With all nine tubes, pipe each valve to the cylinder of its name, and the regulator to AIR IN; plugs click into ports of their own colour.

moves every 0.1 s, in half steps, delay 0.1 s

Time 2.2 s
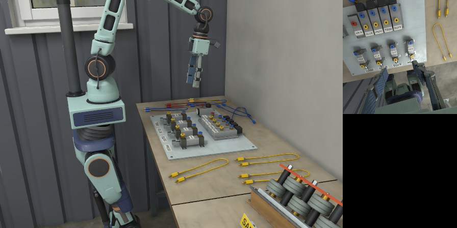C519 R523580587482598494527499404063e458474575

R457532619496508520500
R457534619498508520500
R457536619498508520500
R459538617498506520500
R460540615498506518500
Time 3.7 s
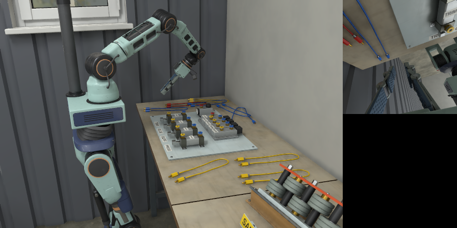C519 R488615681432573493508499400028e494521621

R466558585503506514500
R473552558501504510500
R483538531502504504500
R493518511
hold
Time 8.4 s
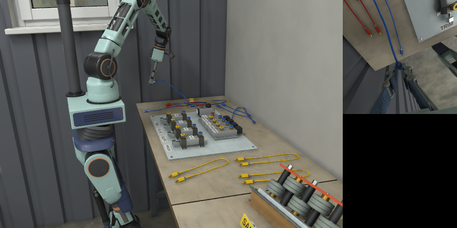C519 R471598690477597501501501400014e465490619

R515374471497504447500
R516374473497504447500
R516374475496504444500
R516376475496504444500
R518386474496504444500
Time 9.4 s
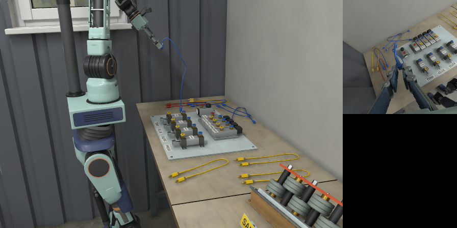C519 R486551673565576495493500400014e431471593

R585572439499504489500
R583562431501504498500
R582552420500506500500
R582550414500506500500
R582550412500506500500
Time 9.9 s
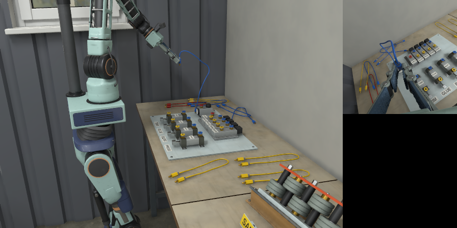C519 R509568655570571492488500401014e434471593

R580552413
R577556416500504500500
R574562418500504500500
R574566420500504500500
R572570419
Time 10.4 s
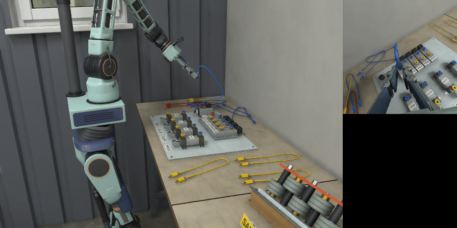C519 R530584632570571489484500401014e440471593

R571574421
R571576423
R570578427
R568582426
R562582433e602548499
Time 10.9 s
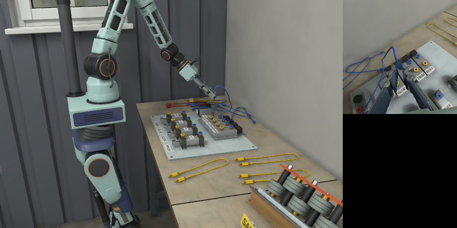C519 R549605612569571488483500401014e457478601

R555580441e608552467
R539566461e590546458
R522548482e563534464
R510524495e532518482
Re510506495
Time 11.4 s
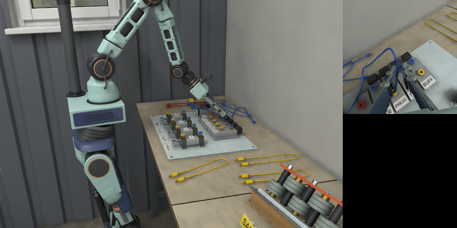C519 R560622600570571488484500401014e481490596

hold
hold
hold
hold
hold
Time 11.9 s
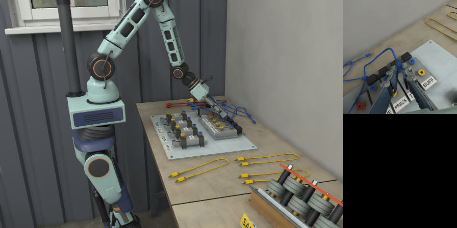C519 R560622600570571488484500401014e483491595

hold
hold
hold
hold
hold
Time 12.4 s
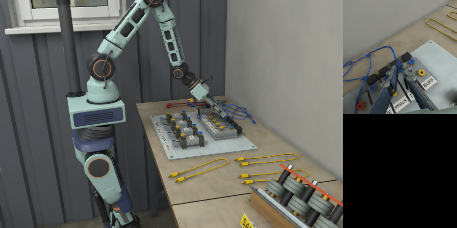C519 R560622600570571488484500401014e483491595

hold
hold
R507510504501500498500
R512518508499500496500e526520497
R510516507e524518490
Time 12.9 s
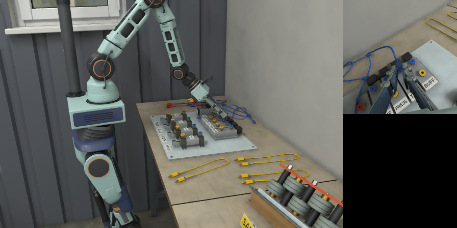C519 R561623601570570488484500401014e483492595

R501510502e514508487
R498506499e510506486
R500508500e512506487
R502512501e514510487
R500516500e516512488
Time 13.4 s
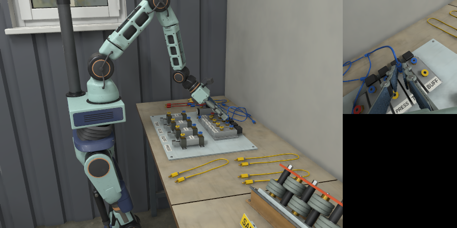C519 R562626601571569488484500401014e488495592

R500520500501500502500e519514487
R500524500e519516485
R500530500501500504500e521520485
R499536502502500507500e523522486
R500542500501500511500e523524484
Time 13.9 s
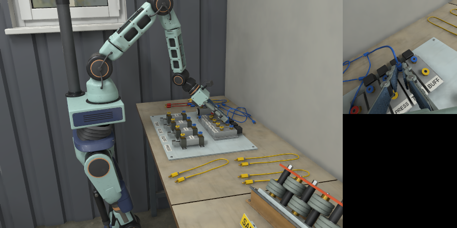C519 R562629601572569488483500401014e492498589

R498544501501498511500e522524483
R498544501e518520489
R498540501e514516494
R499526502501500511500e508506488
R499510502500500506500
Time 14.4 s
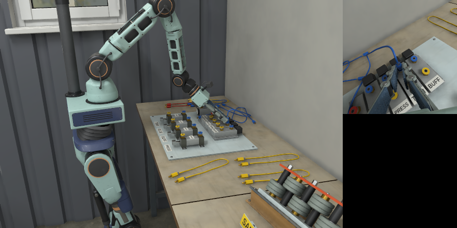C519 R562630601572568488483500401014e494500586

R499502502
R499494502499498502500
hold
R499494502
R499494502500500500500
hold
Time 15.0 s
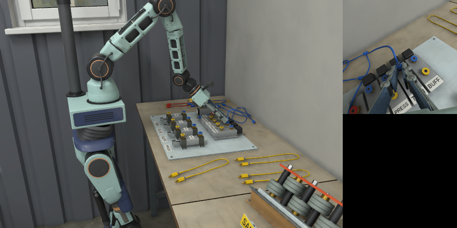C519 R562629601571570488484500401014e493499585

hold
R499496502501500498515
R498500501
hold
R496502499
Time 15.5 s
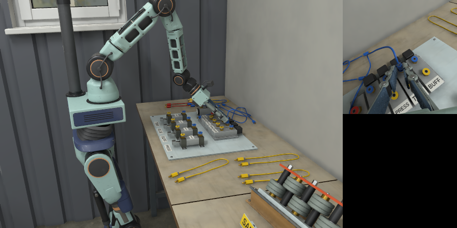C519 R562629602571569488483500401023e493499585

R483484501
R465462504499500502500
R453444511501500504500
R453430517500500506500
R464414525501500511500
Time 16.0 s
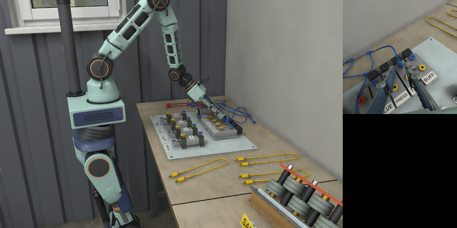C519 R555622603570570488484500401029e486492585

R473404534502502515500
R475418555504502520500
R473444578506500523500
R469472599505498526500e489496503
R460494613504500528500e522512509
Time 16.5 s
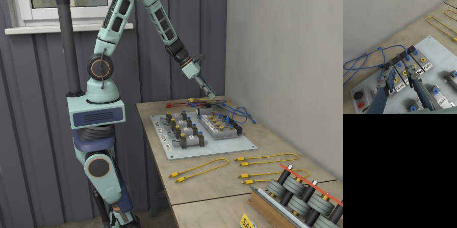C519 R547601615559580490483500401029e463477586

R459522611506500529500
R464548602507500527500
R474564576504500522500
R481570549503500518500
R491550524
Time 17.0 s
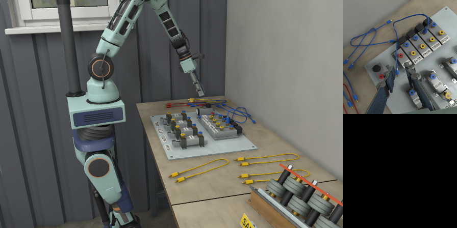C519 R537608641538592493483500401029e475484592

R498522508
R499504502502500501500
hold
R501498498
R514480496502504507500
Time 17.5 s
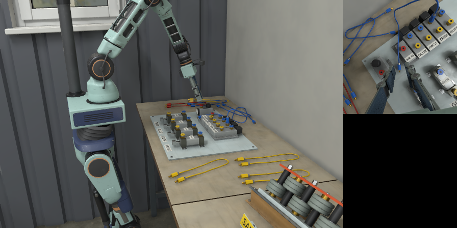C519 R536615645534594494483500401029e479488594

R532454491503512518500
R558440480507522531500
R583442474513530541500e570550439
R596472470516532544500e592582450
R597510468519532543500
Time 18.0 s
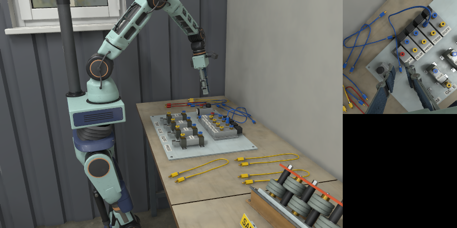C519 R547603641514599496468500405029e488493584

R572540473515524534500
R540552485511516520500
R514540494504508507500
R505518497
hold
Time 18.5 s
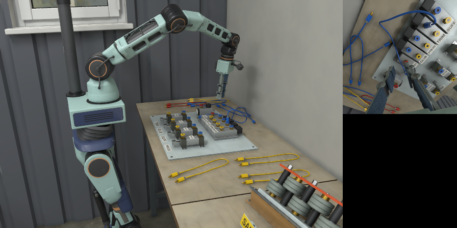C519 R563611636487599507451500413029e505514580

hold
R497524503500498500500
R494548505500496500500
R491566508500494500500
R491568508501492498500
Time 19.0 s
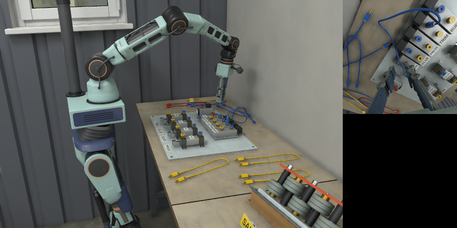C519 R563616636487599507452500412029e506516581

R492562506e515530500
R494550505500496500500
R497538503
R498524501
R498512499
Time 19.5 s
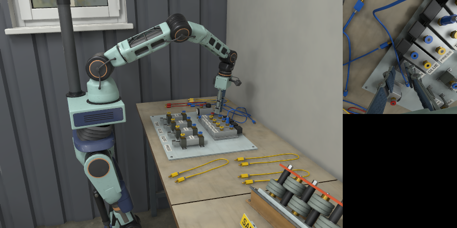C519 R561631638487599506456500410029e510524582

hold
hold
R500500500500500500472
hold
hold
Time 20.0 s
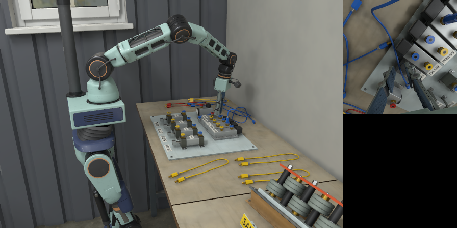C519 R561633638487599506456500410025e510524582

hold
hold
hold
hold
hold
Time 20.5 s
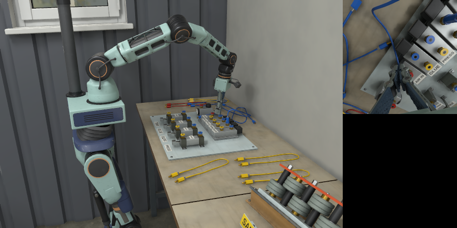C519 R561633638487599506456500410001e510524582

hold
hold
R500500500501500498517
R500502500
R500506500
R499512498
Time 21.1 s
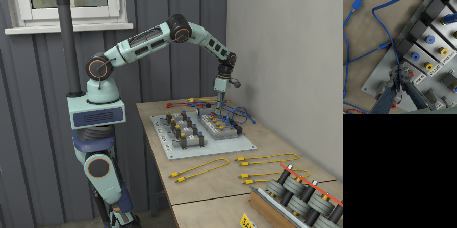C519 R561633638488599507456501410001e510524582

R499510498
hold
R498510499498500501495
R500510500
R500510500
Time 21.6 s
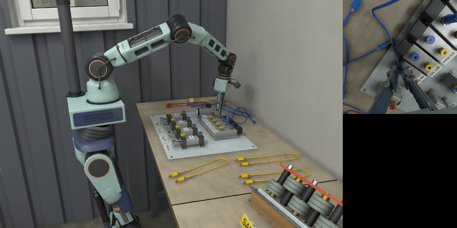C519 R561633637488599506456500410009e510524582

hold
R501508502502500501500
hold
hold
hold
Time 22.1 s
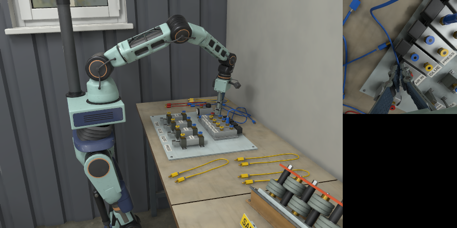C519 R561634637488599506456500410004e510525582

R501488502502502501500
R501468502503504503500
R498446501503508505500
R493438502504510507500
R479450506507514512500
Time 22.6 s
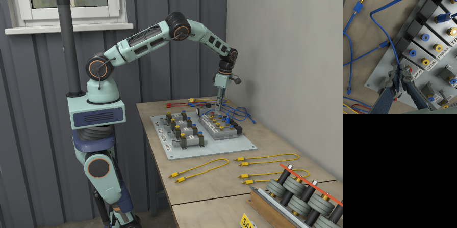C519 R560626638486599508452501412004e509522581

R462472510510520515500
R448488514511524518500
R439496517513526519500e495488461
R434500518515528519500
R435500516516530517500
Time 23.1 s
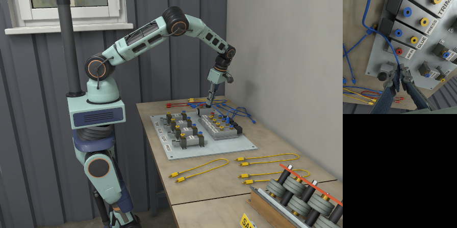C519 R548620641475594522435501424004e506516574

R437502517516528517500
R441506516516526515500
R455520512513520512500
R467536507510514507500
R484552504507508504500
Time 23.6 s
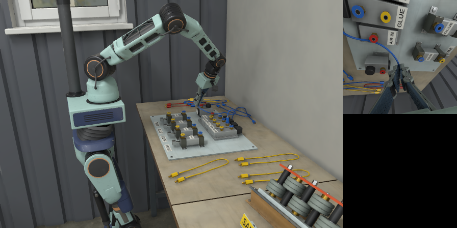C519 R533623645470587540420500441004e504513564

R496560501503504503500e521542492
R500564500e524548497
R500564500500502500500
R500554500
R498542499502502501524
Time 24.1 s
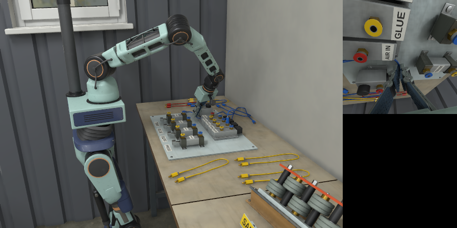C519 R532639645470585544418500443004e509524562

R501526498
hold
hold
hold
hold
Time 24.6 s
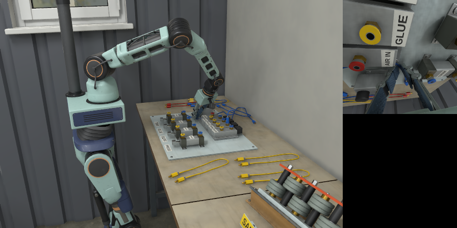C519 R532642645470584545417501444024e510527561

hold
hold
hold
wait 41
R499514498
R502502492
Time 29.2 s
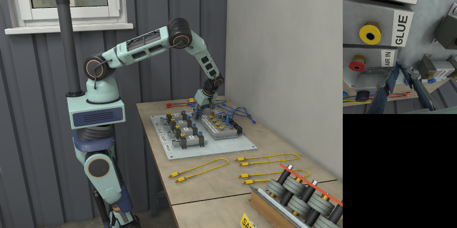C519 R532642645470584545417501444024e510527561

R505490489
R502472494505500504500
R493458508512498508500
R483456522516496511500
R477460535519496514500
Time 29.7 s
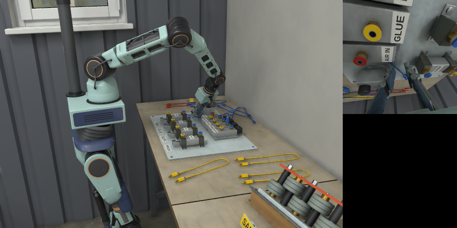C519 R532637645467581548417500444028e509526558

R478466533519496514500
R482474526516498511500
R489486516
hold
hold
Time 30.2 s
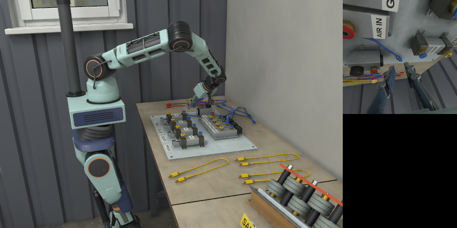C519 R527629652459571557419500442028e510529555

hold
R501500498
hold
hold
hold
R493514508498490499500
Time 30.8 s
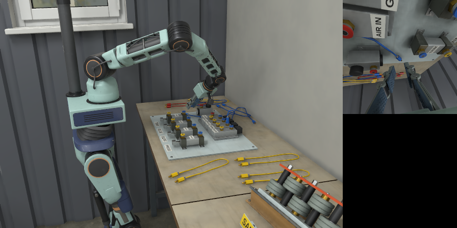C519 R526629652459571557419500442028e510529555

R488526519495478496500e516524538
R485536531493472494500
R484538533493470494500
R483538528493476494500
R486534521495484494500
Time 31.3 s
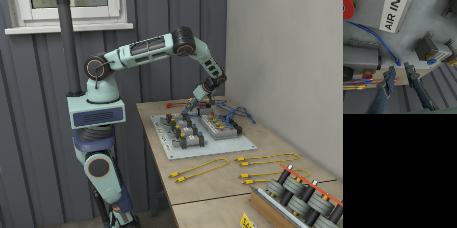C519 R523636658450575544433500426028e514535566

R488528511499492498500
R492522506
R497512503
hold
R499504502500500500472
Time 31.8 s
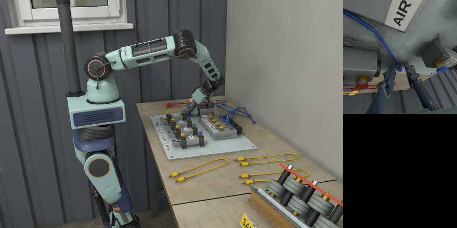C519 R521641660449576541437500422028e515539572

hold
hold
hold
hold
hold
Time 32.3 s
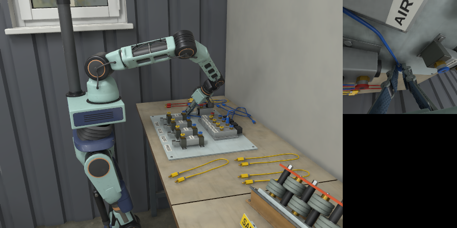C519 R521642660449576541437500422013e515539572

hold
hold
hold
hold
R499480498497502497500
R497458495490504491500
